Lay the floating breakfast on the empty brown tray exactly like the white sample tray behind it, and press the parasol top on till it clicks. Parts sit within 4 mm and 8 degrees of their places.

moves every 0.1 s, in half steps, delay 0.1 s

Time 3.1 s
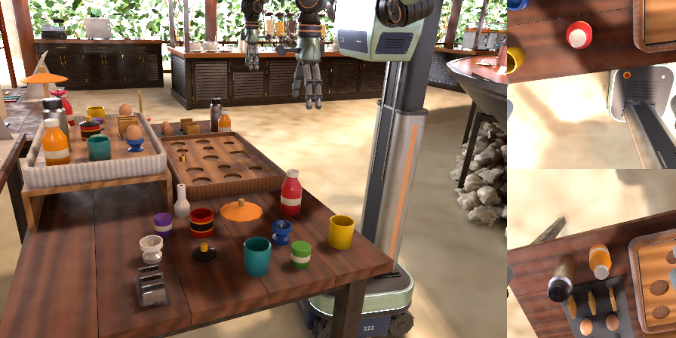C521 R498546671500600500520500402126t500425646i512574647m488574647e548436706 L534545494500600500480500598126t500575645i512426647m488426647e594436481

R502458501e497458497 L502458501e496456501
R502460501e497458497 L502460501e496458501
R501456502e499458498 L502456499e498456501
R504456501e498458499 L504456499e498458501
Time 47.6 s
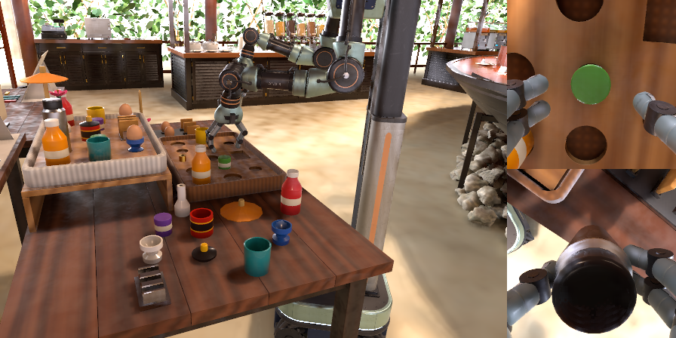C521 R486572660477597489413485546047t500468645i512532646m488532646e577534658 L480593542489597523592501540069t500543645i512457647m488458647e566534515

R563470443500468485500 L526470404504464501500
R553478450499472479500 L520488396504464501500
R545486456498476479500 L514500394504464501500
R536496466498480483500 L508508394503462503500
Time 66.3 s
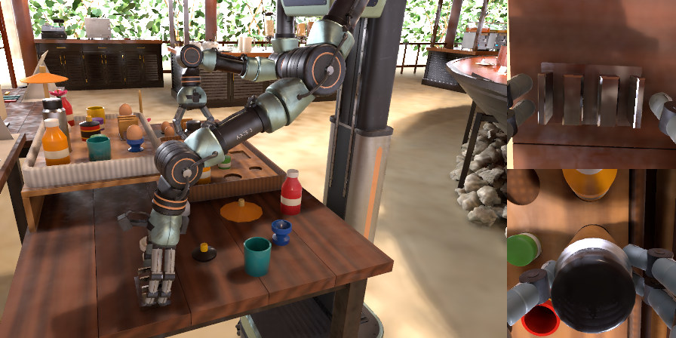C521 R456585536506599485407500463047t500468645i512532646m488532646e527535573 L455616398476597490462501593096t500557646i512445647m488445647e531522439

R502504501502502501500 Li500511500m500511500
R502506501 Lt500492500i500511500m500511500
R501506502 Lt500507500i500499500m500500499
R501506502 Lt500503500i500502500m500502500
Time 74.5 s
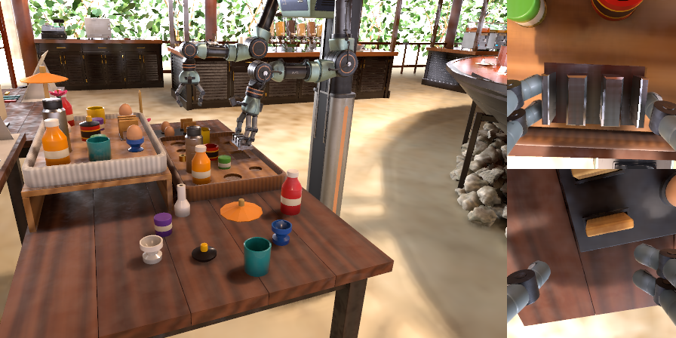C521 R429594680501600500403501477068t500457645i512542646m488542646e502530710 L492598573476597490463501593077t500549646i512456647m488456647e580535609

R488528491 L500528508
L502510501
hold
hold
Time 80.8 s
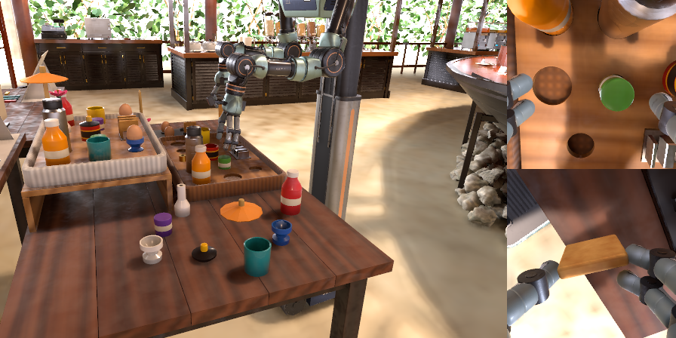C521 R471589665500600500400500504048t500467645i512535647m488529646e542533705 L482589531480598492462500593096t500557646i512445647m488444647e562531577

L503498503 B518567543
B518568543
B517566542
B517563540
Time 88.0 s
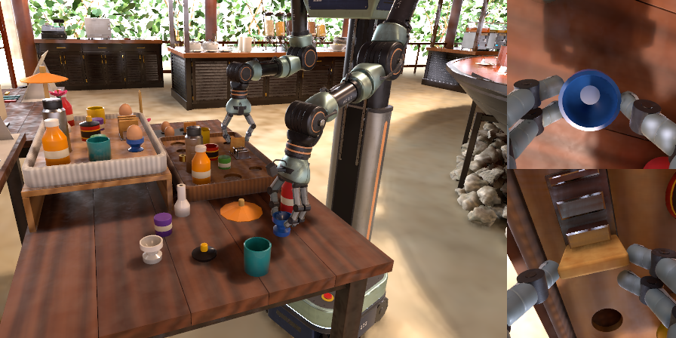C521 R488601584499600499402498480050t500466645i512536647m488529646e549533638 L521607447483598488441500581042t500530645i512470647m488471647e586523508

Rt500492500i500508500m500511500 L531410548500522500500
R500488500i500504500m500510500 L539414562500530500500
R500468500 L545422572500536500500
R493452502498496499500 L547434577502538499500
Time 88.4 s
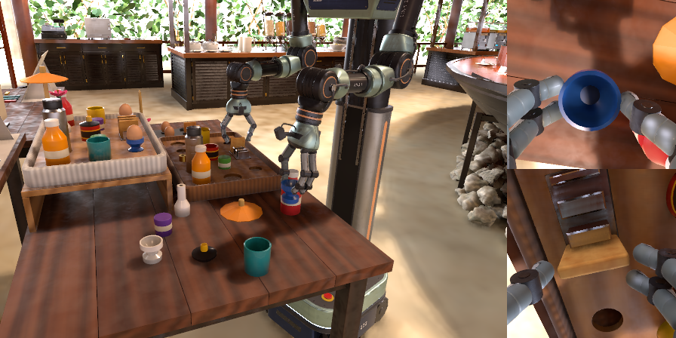C521 R488601584499600499402498480064t500459645i512542647m488538646e549533637 L527587457481598490454500589042t500530645i512470647m488471647e597530517

R481450503498488499500 L549446580502540499500
R457456505500480500500 L548456583502540499500
R434468505502470501500 L550468584500542500500
R422482506500462500500 L548480582500540500500
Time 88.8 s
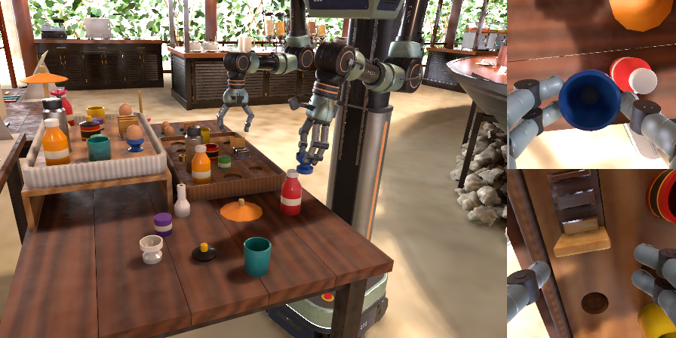C521 R486593584499600498403498474068t500457645i512542647m488541646e544534639 L535576471480598495476500597042t500530645i512470647m488471647e607534527

R417494507501460498500 L548490582502540499500
R417498507501460498500 L548502583502540499500
R419502507500460500500 L548520582500540500500
R421504508500460500500 L547542573500536500500
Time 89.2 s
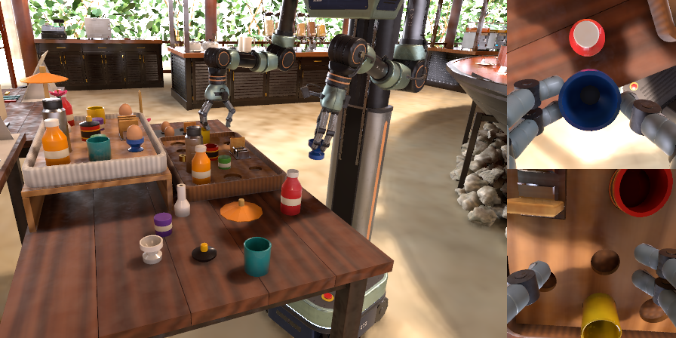C521 R470590585500600499413499450068t500457645i512542647m488541646e525533641 L545573488479598501505500600042t500530645i512470647m488471647e616535540

R419506507502460501500 L541568563500532500500
R426506505502464501500 L530578543502522499500
R443506503499474502500 L515570523502510499500
R462504502499482502500 L507550506500504500500
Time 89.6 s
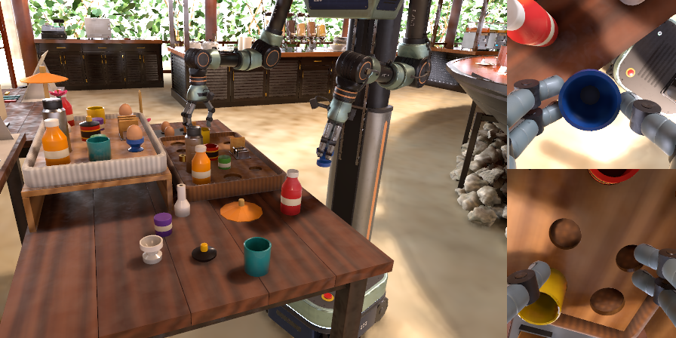C521 R451591587501600499433500426068t500457645i512542647m488542646e511531639 L554585503480598506530500595042t500530645i512470647m488471647e624533552

L503526503
hold
hold
hold
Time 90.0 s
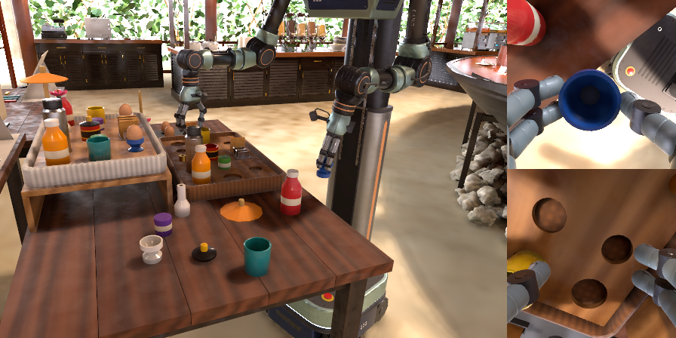C521 R446592587501600499439500421068t500457645i512542647m488542646e508529638 L554592503481598507532500595042t500530645i512470647m488471647e625533553

R500498500500500500500
hold
L501500498
hold
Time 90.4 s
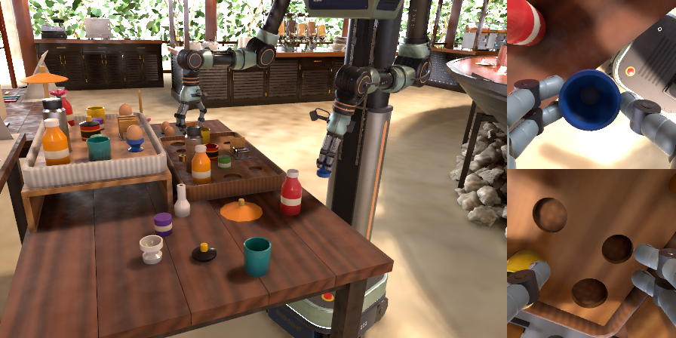C521 R446592587500600499439500421068t500457645i512542647m488542646e508529637 L554592504481598507532500595042t500530645i512470647m488471647e625533553

R504498501 L502498499
hold
hold
hold
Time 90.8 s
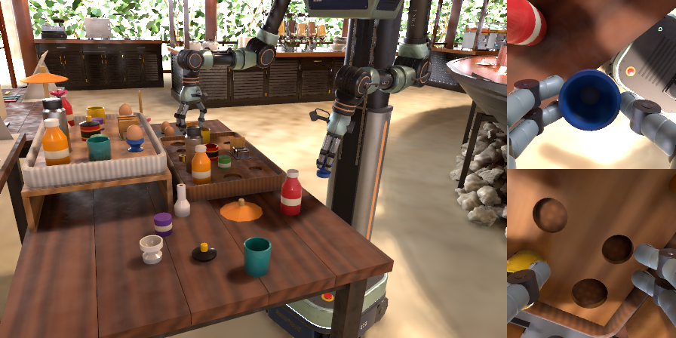C521 R446592587500600499439500421068t500457645i512542647m488542646e508529638 L554592503481598507531500595042t500530645i512470647m488471647e625533553

B501495492
B502486477
B503475459
B504466444
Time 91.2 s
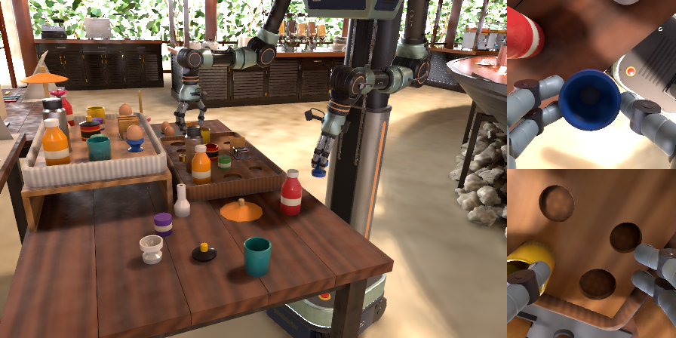C521 R444592594500600500436500424068t500457645i512542647m488542646e507529641 L549592506480598508535500594042t500530645i512470647m488471647e622533553

B505459434
B505457429
B505457430
B504462437
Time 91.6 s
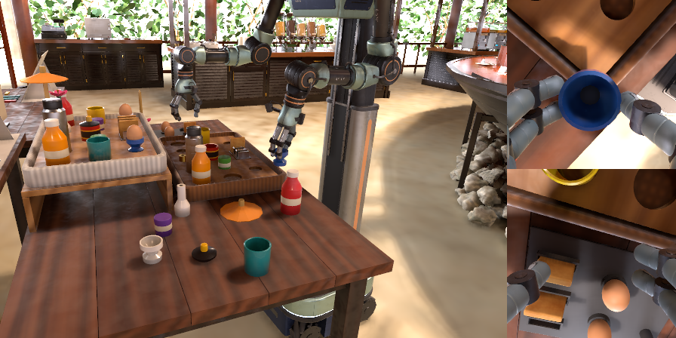C521 R434593633500600499423500437068t500457645i512542647m488542646e505529665 L520592527483598511552500585042t500530645i512470647m488471647e603533559

B504470450
B502481467
B501492485
hold
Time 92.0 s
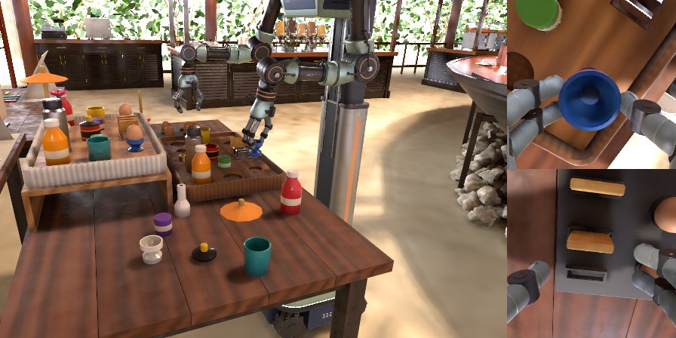C521 R432593661500600499415500447068t500457645i512542647m488542646e507529685 L504592545484598512562500578042t500530645i512470647m488471647e588533565

hold
hold
hold
hold
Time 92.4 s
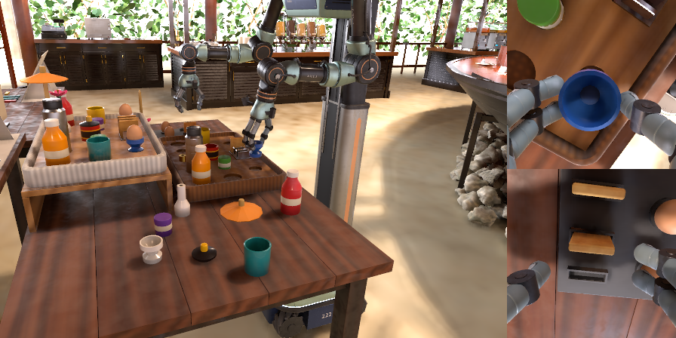C521 R433592659500600499415500447068t500457645i512542647m488542646e508530685 L505592543484598513562500578042t500530645i512470647m488471647e588533565

hold
hold
hold
hold
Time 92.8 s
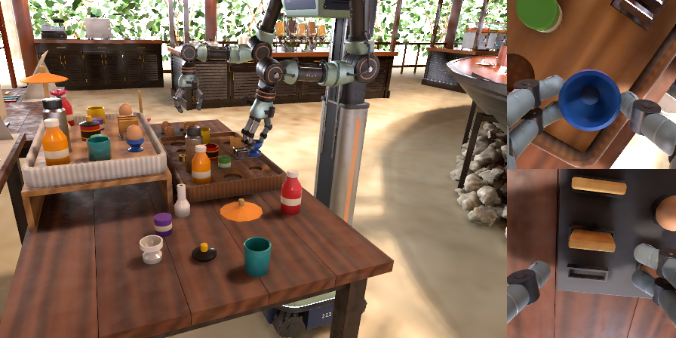C521 R432592660500600499415500447068t500457645i512542647m488542646e507529686 L504592544484598513562500578042t500530645i512470647m488471647e588533566

hold
L504518499
L506536500
L507548498
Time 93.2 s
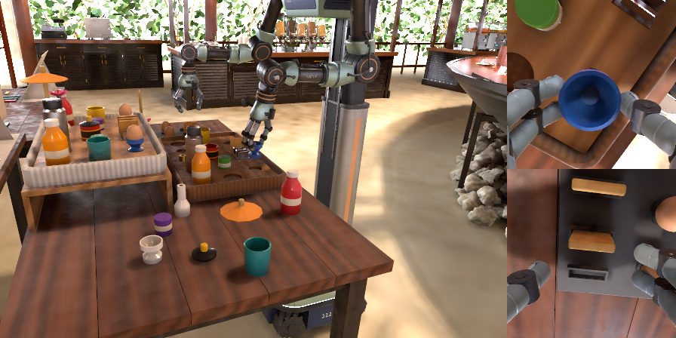C521 R432592660500600499415500447068t500457645i512542647m488542646e507529686 L505595543484598513562500578042t500530645i512470647m488471647e588533565

L507544498
L505528497
hold
hold
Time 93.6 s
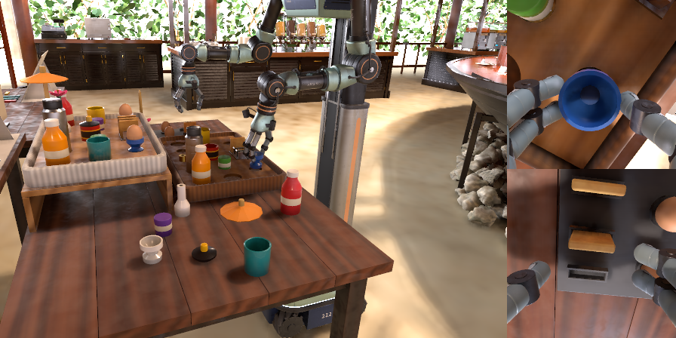C521 R432592659500600499415500447068t500457645i512542647m488542646e507529686 L506602543484598513562500578042t500530645i512470647m488471647e588533564

hold
Lt500494499i500507498
hold
L502498501
L503498503
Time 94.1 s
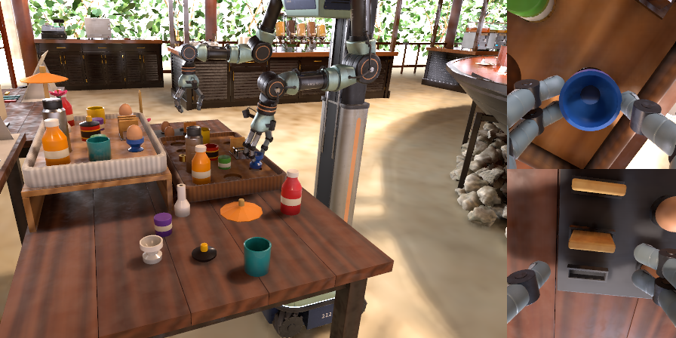C521 R432592660500600499415500447068t500457645i512542647m488542646e507529686 L506602543484598513562500578042t500530645i512471646m488471646e588533564

hold
L502498501
hold
R502500499
R503514497
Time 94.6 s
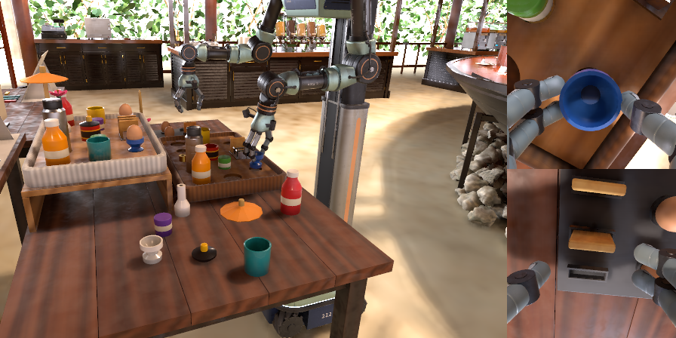C521 R432592660500600499415500447068t500457645i512542647m488542646e507529686 L506602543484598513562500578042t500530645i512471646m488471646e588533564

R504530495502498501500
R503554497
R503568497
R502564501
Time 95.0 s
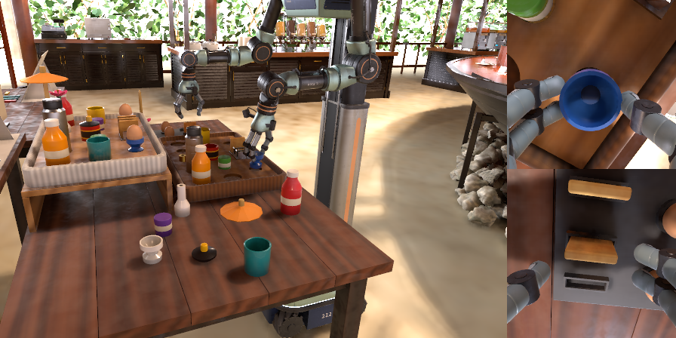C521 R432598659500600500416500446068t500457645i512542647m488542646e507530683 L506602543484598513562500578042t500530645i512471646m488471646e588533564

R502542499
R502520501
hold
hold
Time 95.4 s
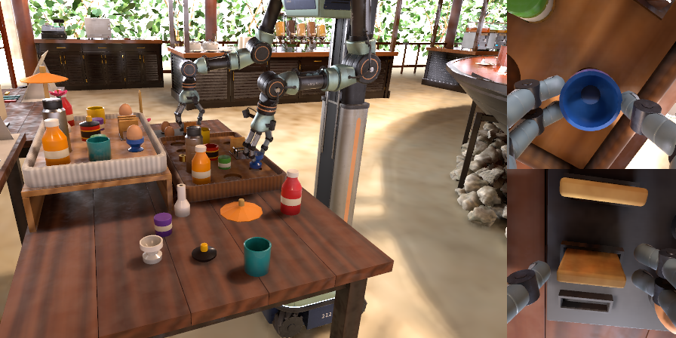C521 R432609659500600500416500446068t500457645i512542647m488542646e507530680 L506602543484598513562500578042t500530645i512471646m488471646e588533564

hold
R502498501
hold
R504498501
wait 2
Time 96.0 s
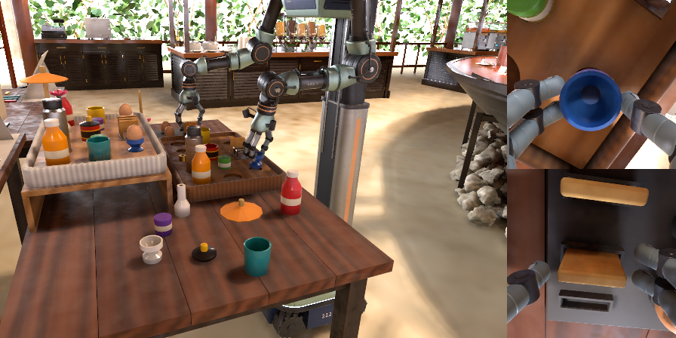C521 R433609659500600500416500446068t500457645i512542647m488542646e507530680 L506602543484598513562500578042t500530645i512471646m488471646e588533564

hold
Rt500509500i500492500m500492500 L502500501
Rt500502500i500499500m500499500 L501504498501498498500
Rt500506500i500496500m500496500 L501506498501498496500
Rt500505500i500495500m500495500 L501508498
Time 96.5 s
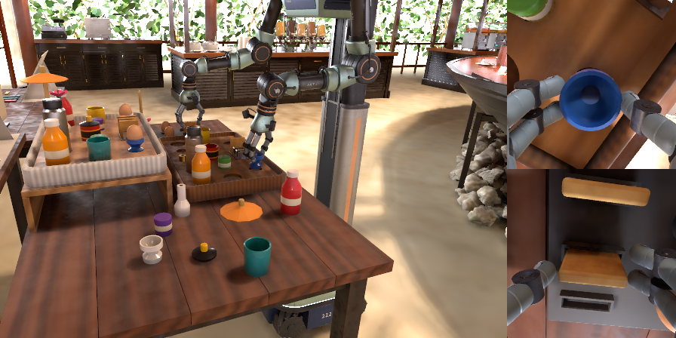C521 R433609659500600500416500446059t500462645i512538647m488538646e507531680 L506603543484598513562500578042t500530645i512471646m488471646e588533564

Rt500505500m500495500 L502508501
Rt500505500i500495500m500495500 L502508501
R502496501t500501500i500499500m500499500 L502508501
Rt500504499i500498499m500497499 L502510501
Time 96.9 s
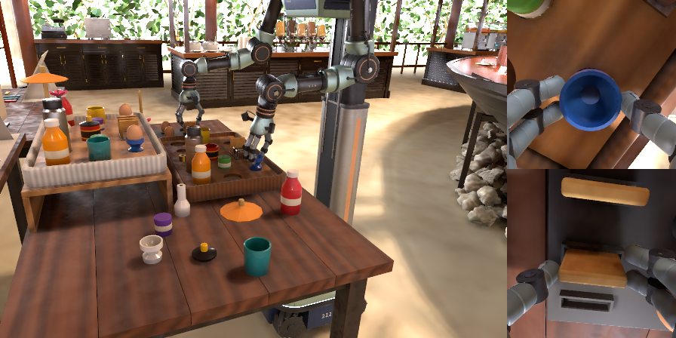C521 R433609659500600500416500446052t500466646i512534647m488535647e507531680 L505605543486598513562498579042t500530645i512471646m488471646e587533564

Rt500505499i500497499m500496499 L502506499
Rt500506499i500496499m500494499 L501502498
hold
Rm500493500
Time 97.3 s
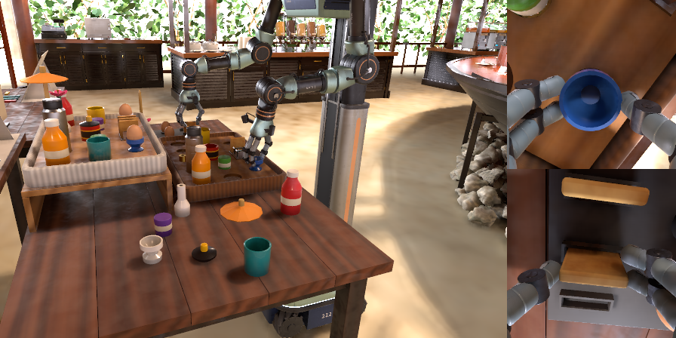C521 R433608659500600500416500446049t500467645i512531646m488535646e507531680 L505606543486598513562498579042t500530645i512471646m488471646e587533563

Rt500505499
R502488501i500499500 Lt500497500i500503500m500502500
R502468501 Lt500499500i500501500m500501500
R508442500500502500500 Lt500501500i500498500m500498500
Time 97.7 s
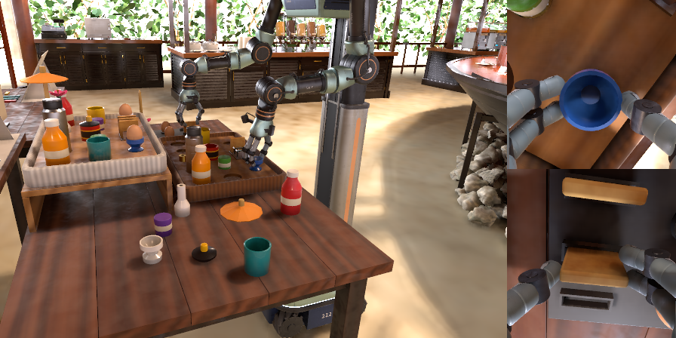C521 R433607659500600500416500446048t500467645i512530646m488536647e507531680 L505606543486598513562498579043t500531646i512471646m488471647e586533563

R521418499500506500500 Lt500503500i500497500m500497500
R537406500500512500500 Lt500504500i500496500m500496500
R552406500500518500500 L504500501t500508500i500492500m500492500
R560418500500520500500 L504490501m500492500
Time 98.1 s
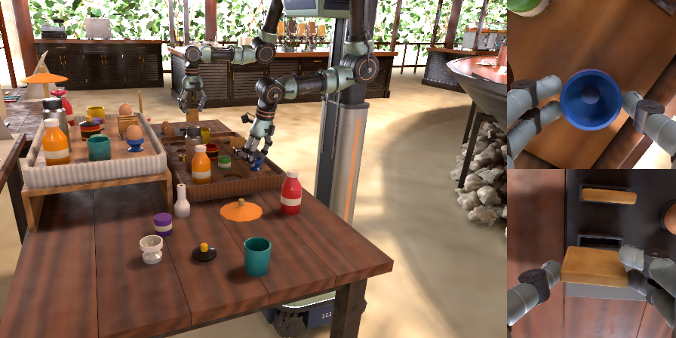C521 R437591659499600500413499451048t500467645i512529646m488536647e511530686 L505606543486598513562498579050t500534646i512467646m488468647e586533563

R558440499499520498500 L502472501
R546468498499516498500 L497456495500496500500
R525498499501510498500 L491452487501492502500
R513512499 L480458474501484504500
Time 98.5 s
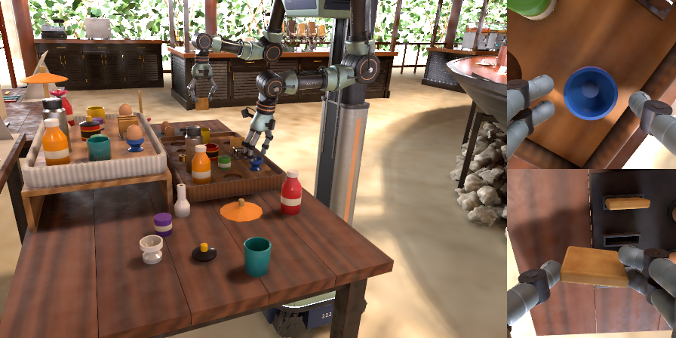C521 R447581659500600500407499462048t500467645i512529646m488536647e518530693 L505600542485598513560498580062t500540646i512462646m488461647e587533564

L471470461502474507500
L465484453504466507500
L464494451504464507500
L461500452504466509500
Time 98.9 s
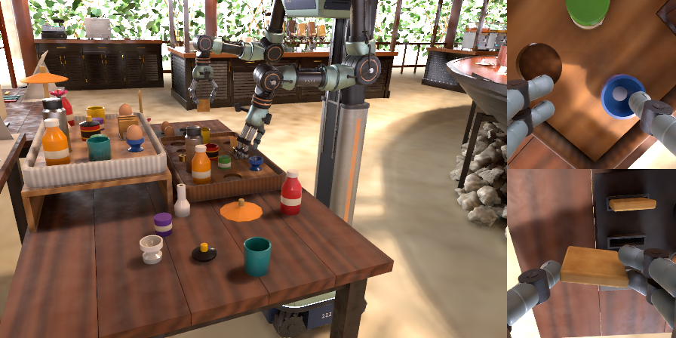C521 R448582659500600500407500464048t500467645i512529646m488536647e520530692 L499595535479597512544499590062t500540646i512461646m488461647e586534557

L461504452501466511500
L463506453501466511500
L463506453501466511500
L470508459500470508500
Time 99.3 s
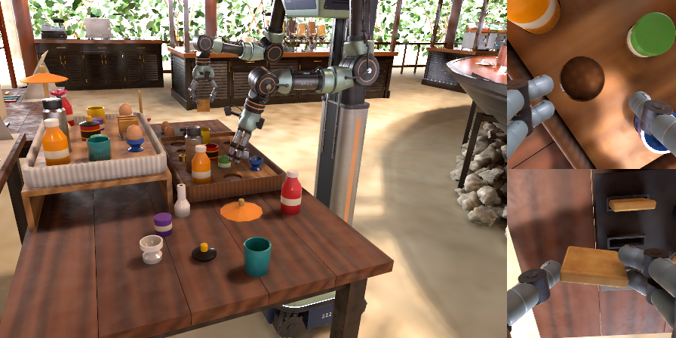C521 R448582659500600500407500463048t500467645i512529646m488536647e520530692 L490596525470595507522500598062t500540646i512461646m488461647e582534549

L475508468500476506500
L487504480499484504500
L494500490
hold
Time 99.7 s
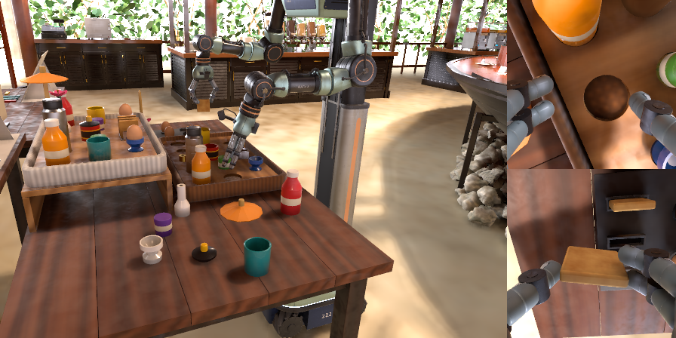C521 R448582659500600500407500463048t500467645i512529646m488536647e520530692 L485598518466594502507500600062t500540646i512461646m488461647e579534546

hold
hold
Rm500492498 B500503501
B501511504
B502523508
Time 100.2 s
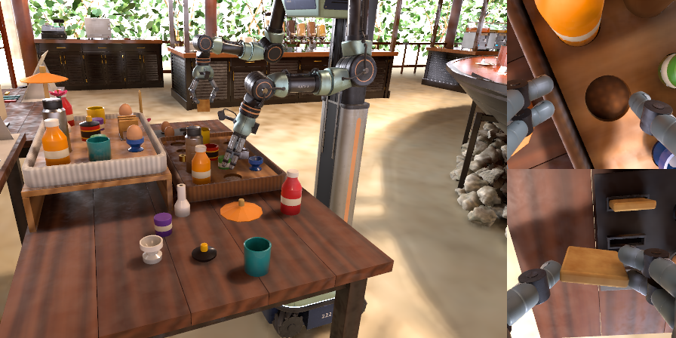C521 R448582659500600500407500463048t500467645i512529646m488536647e520530692 L485598518466594502506501600062t500540646i512461646m488461647e579534546

B503537513
B503548517
B504557521
B504564523
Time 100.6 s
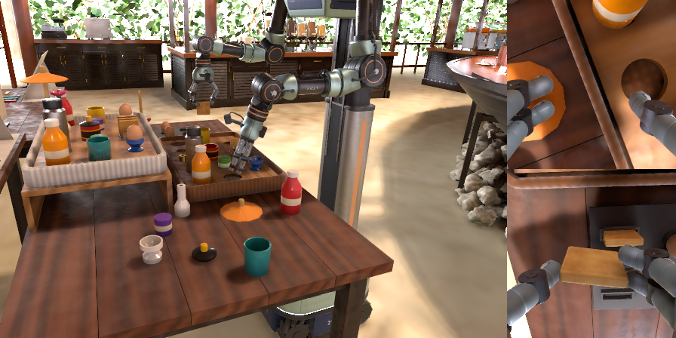C521 R450583643500600500408500460048t500467645i512529646m488535646e521530678 L492598504466594500503501600062t500540646i512461646m488461647e586534533

B504567524
B504569525
B504567524
B504564523
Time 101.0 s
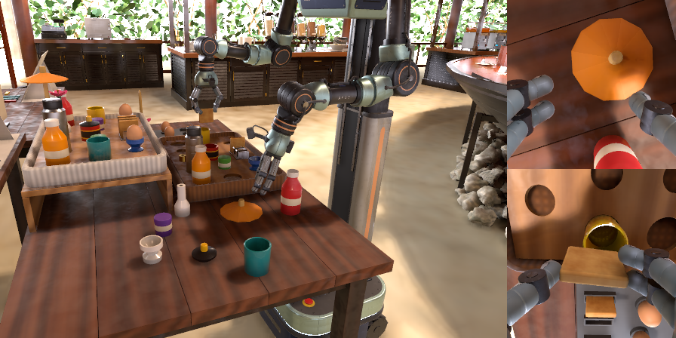C521 R458582608500600500411500454048t500467645i512529646m488535646e526530649 L509598472466594498496500600062t500540646i512461646m488461647e600534510

B503558521
B503549518
B502538514
B502525510
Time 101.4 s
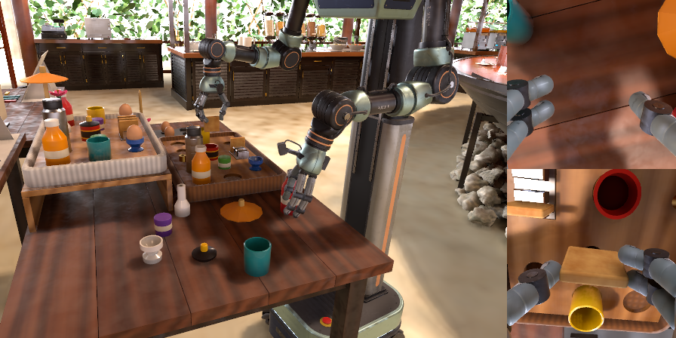C521 R467582578500600501414500449048t500467645i512529646m488535646e532530624 L526598446466594497490500600062t500540646i512461646m488461647e614534489

B501513505
hold
hold
hold
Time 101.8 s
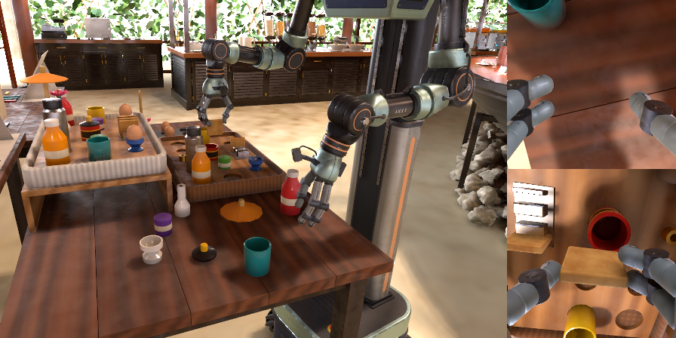C521 R469582570500600500415500447048t500467645i512529646m488535646e534530617 L531598439466594496489500599062t500540646i512461646m488461647e618534483

hold
hold
hold
hold
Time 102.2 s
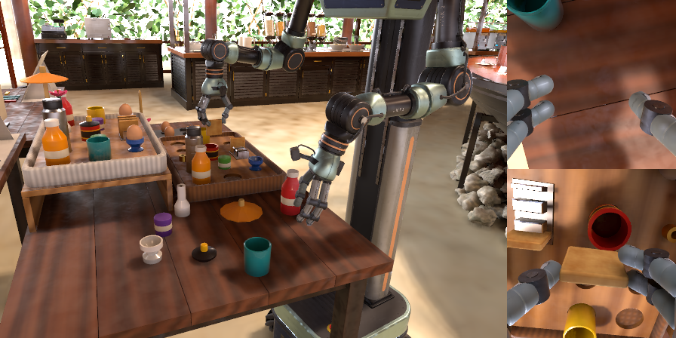C521 R469582571500600500415500447048t500467645i512529646m488535646e534530617 L531598439466594496489500599062t500540646i512461646m488461647e618534483

hold
R521494506 L486492490t500502500i500498500m500499500
R547490511 L469490475t500505500i500495500m500495500
R576494517 L448492455
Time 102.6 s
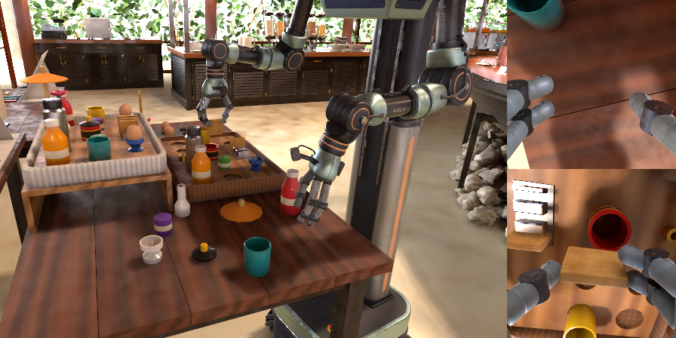C521 R470582571500600500415500447048t500467645i512529646m488535646e535530617 L530598439466594496489500599062t500540646i512461646m488461647e617534482

R592506519 L431500442
R586528517 L420504435
R565548513 L420510437
R537556508 L435514449
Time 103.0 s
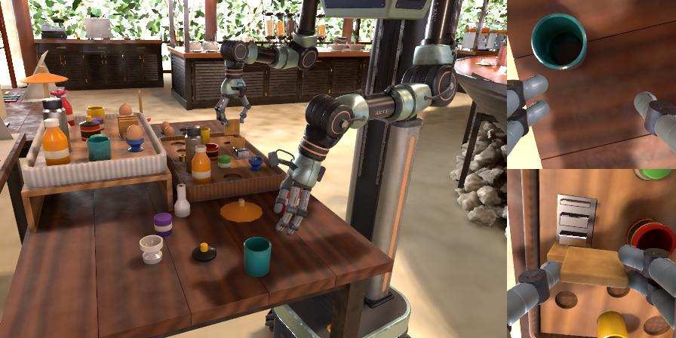C521 R485583574500600500415500447048t500467645i512529646m488535646e549529624 L519597429466594496489500599071t500544646i512457646m488457647e602532473

R520552503 L454516463
R508532502 L480510482
hold
hold
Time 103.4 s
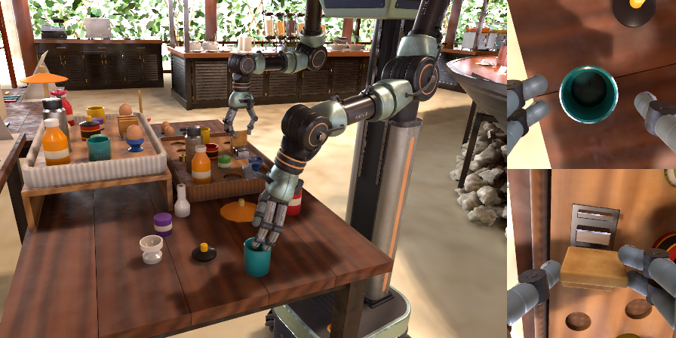C521 R491594575500600500415500448048t500467645i512529646m488535646e556529622 L506601419466594496489500599071t500545646i512457646m488456647e589528467

hold
L501518502
L502538501501500502500
L502546501
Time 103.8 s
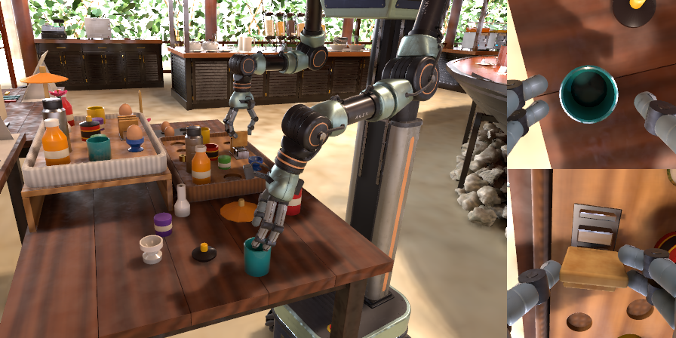C521 R492594575500600500415500448048t500467645i512529646m488535646e556529622 L506601419466594496489500599071t500545646i512457646m488456647e589528467

L502540499
L501524502
hold
hold
